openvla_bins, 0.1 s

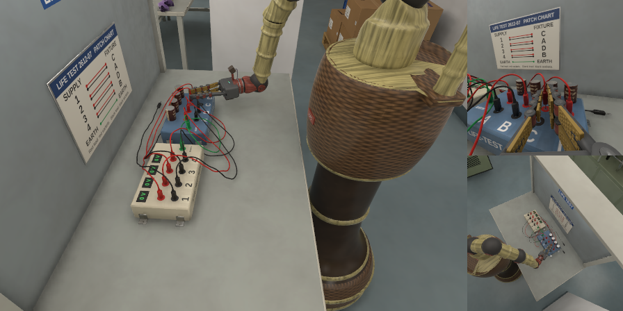R -160 -246 1191, -96 23 -17, -28 -66 70, 11. Base. Camera 730, 0 -73 -68

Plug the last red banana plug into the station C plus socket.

128 128 128 128 128 128 0 128 128 128
